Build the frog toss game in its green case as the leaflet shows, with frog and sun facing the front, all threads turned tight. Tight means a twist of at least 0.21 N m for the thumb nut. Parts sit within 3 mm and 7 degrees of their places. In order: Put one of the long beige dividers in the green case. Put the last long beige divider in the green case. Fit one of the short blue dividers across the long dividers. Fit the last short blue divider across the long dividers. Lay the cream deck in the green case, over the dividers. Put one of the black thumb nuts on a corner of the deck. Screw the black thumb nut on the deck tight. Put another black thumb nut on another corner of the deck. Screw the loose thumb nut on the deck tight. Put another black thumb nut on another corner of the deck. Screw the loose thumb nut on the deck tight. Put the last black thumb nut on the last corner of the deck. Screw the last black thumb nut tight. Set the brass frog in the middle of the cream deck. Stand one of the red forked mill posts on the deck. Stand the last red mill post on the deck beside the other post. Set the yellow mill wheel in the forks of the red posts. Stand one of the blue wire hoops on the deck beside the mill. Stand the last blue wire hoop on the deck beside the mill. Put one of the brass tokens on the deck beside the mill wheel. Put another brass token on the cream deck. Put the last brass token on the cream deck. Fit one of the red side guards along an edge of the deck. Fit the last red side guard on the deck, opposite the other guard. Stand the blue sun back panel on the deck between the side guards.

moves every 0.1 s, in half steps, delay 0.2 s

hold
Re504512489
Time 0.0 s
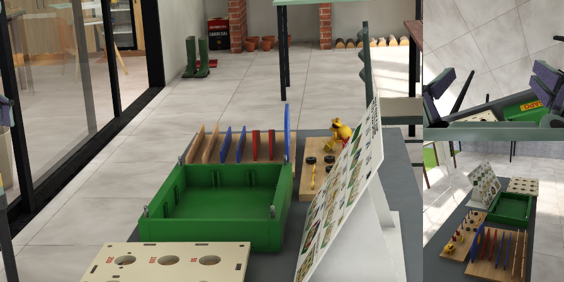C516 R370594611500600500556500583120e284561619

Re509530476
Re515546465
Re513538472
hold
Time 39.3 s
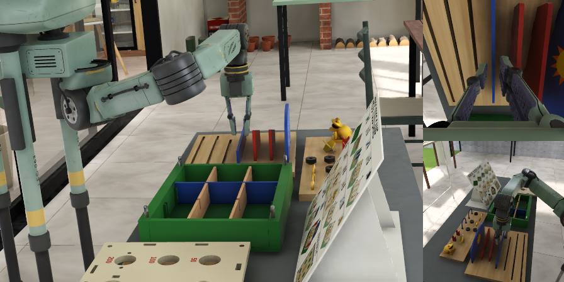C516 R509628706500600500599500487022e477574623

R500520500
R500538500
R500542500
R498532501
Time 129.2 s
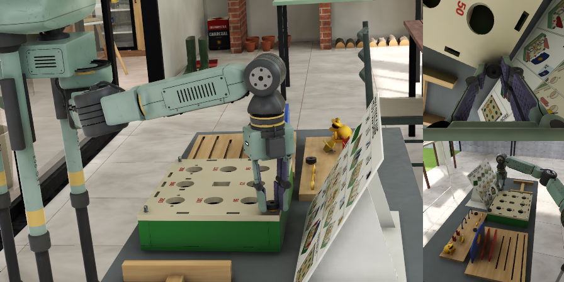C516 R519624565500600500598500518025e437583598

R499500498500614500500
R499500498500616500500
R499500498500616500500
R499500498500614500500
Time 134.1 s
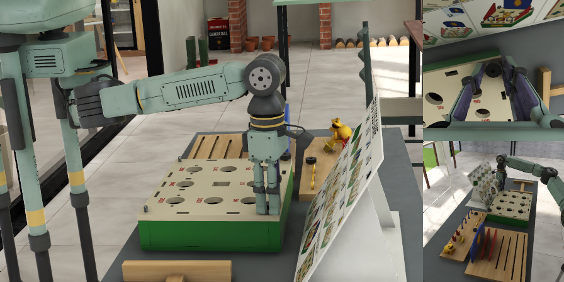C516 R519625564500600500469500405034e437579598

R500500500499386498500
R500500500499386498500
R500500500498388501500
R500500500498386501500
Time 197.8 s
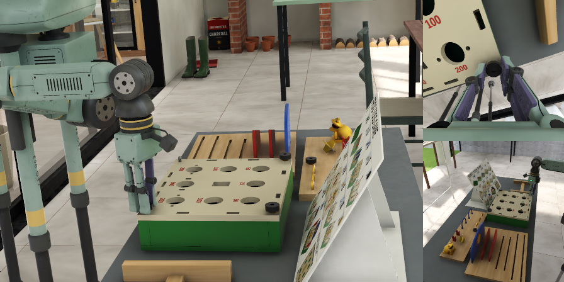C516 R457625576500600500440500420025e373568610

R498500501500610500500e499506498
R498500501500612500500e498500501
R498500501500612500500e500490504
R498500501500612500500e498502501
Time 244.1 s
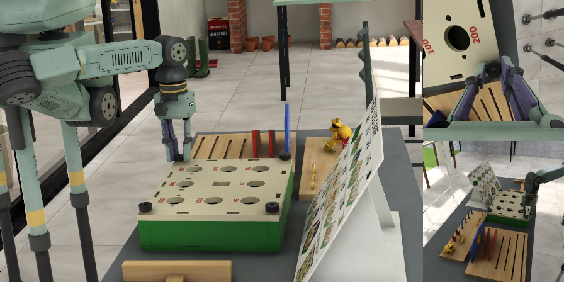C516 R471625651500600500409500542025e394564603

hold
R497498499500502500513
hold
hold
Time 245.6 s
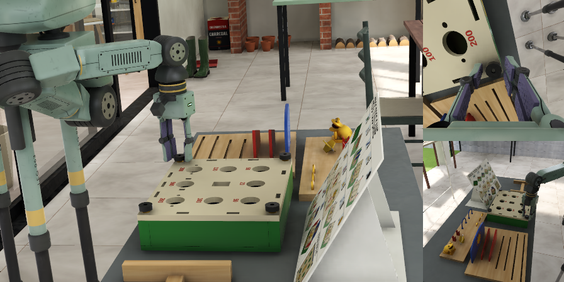C516 R471625651500600500413500549038e394564603

R525454515500480500500e538492496
R546460527500468500500e576496487
R569472541500462500500e619510481
R586480553500464500500e637508488
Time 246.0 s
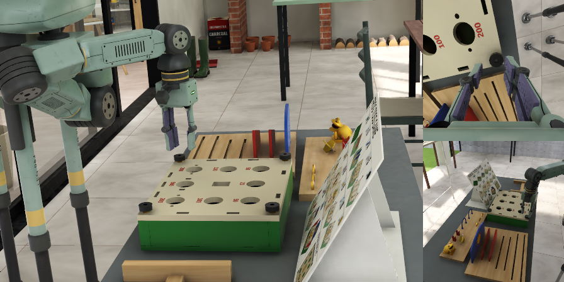C516 R474617653500600500408500539038e397562603

R593488559500462500500e639496506
R593490559500462500500e628488520
R590490558500460500500e618492527
R589490556499462498500
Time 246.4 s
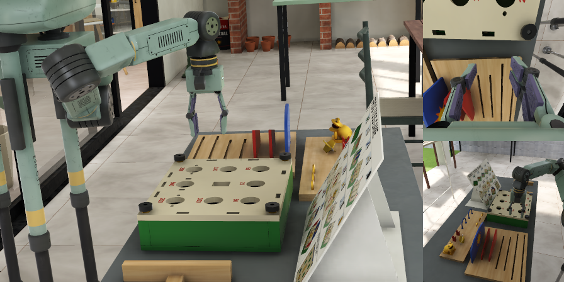C516 R492613664499600500401500513060e424563601

R592490557501460497500
R591492555501462497500
R594492556501460497500
R591490555499462498500
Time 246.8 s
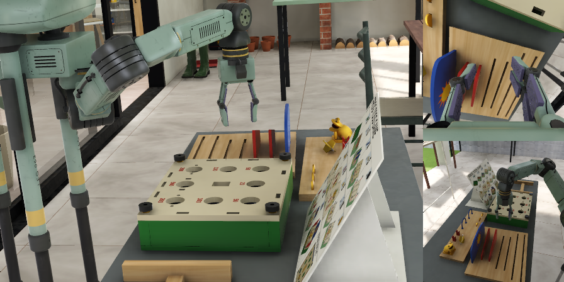C516 R511611676499600500401499484060e448561609

R591490555501462497500
R591490555501460497500
R594492556501460497500
R594492556499460498500e576518575
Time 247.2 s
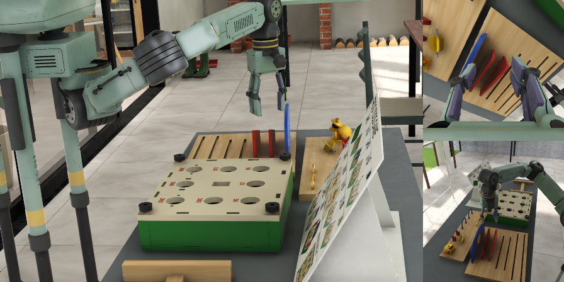C516 R530609688499600500410499457060e468562621

R593490554499462498500
R594490556501462497500
R595494558501464497500
R597500557501466497500e554508607
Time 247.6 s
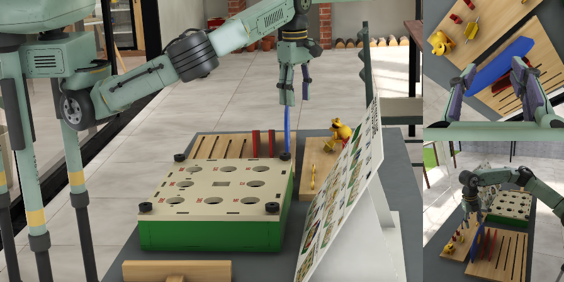C516 R547607698499600500424499436060e484565637

R593506554499464498500e545510612
R583512548500462496500
R571522540500460496500
R555534528501462497500
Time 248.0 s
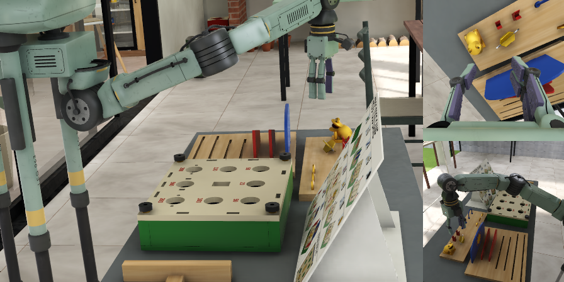C516 R567607711498600500443499418060e496568660

R537544518499462498500
R524552509500464496500
R512554503501472497500
R505548496499482498500
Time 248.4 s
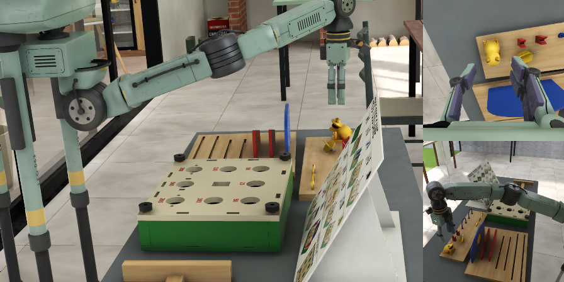C516 R579615718499600500472500404060e501573677

R501530497
hold
R500500500
hold
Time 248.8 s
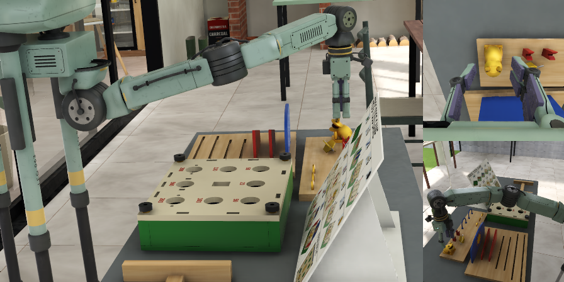C516 R580623718500600499483500401060e502577675

R500502500
R500516500
R500532500
R500548500
R500552500
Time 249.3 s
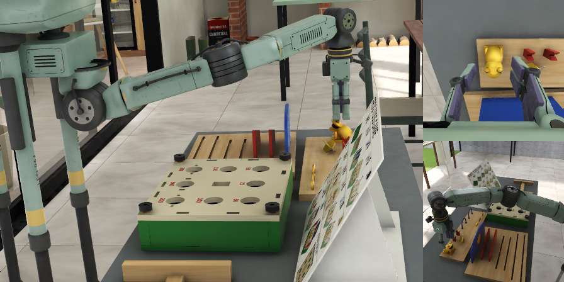C516 R580624718500600500483500402060e502578674

R500554500
R500548500
R500538500
R500524500
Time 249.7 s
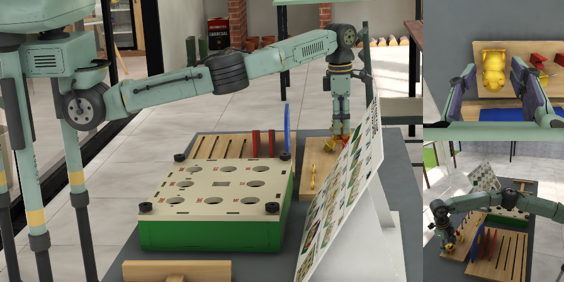C516 R580636718500600500483500402060e503583672

R500510500
R500504500
hold
R498500501500500500460
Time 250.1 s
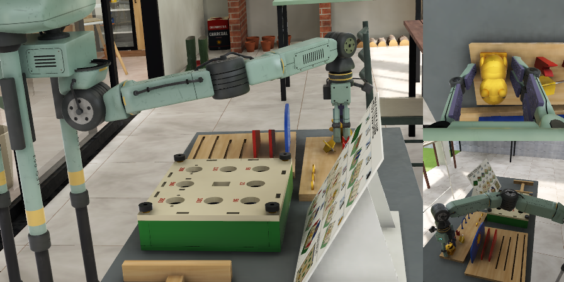C516 R580640718500600500483500402060e503585670

R498500501500500500460
R500500500500500500460
R500500500501500502460
R500500500501500502460
R500500500500500500490
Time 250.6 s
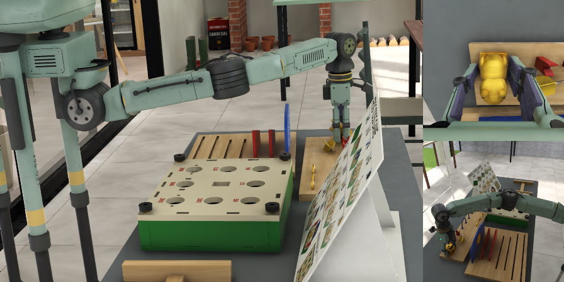C516 R579640718500600500483500402049e503586670

R500500500500500500490
R500500500500500500490
hold
hold
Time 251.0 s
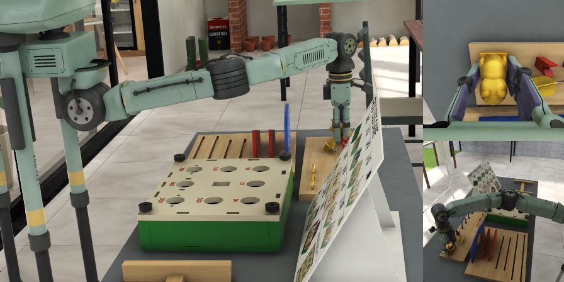C516 R579640718500600500483500402044e503586670

hold
hold
R500484500
R500464500
R500438500
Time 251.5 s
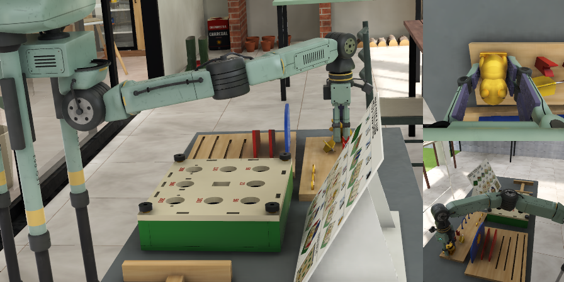C516 R579640718500600500483500402043e503586670

R500422500
R500430500
R500448500
R500472500
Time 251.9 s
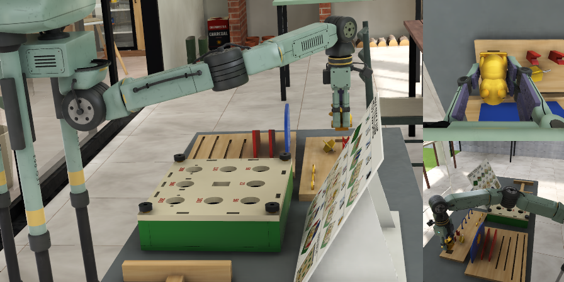C516 R580628718500600500483500402043e503581673

R500488500
hold
hold
R485494481
R467486458
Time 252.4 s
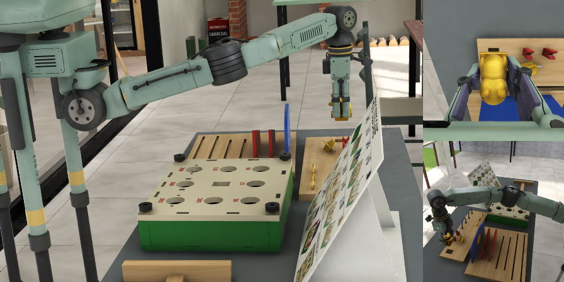C516 R580623718500600500483500402043e502577675

R451478432
R438474418
R430472411
R430472409
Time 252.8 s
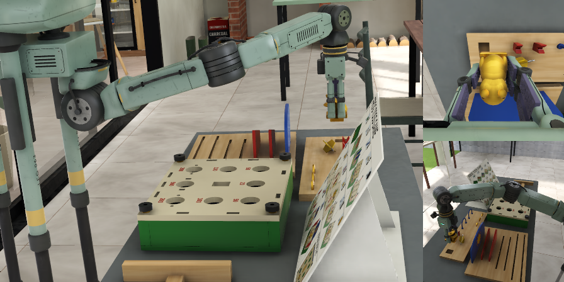C516 R574621711500600500483500402043e499575662

R429472407
R430472411
R430472409
R431472408
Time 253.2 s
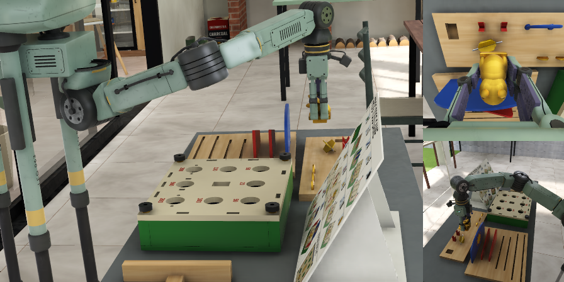C516 R559616692501600500482500402043e488571639

R431472408
R430474411
R430474411
R432472410e420500445
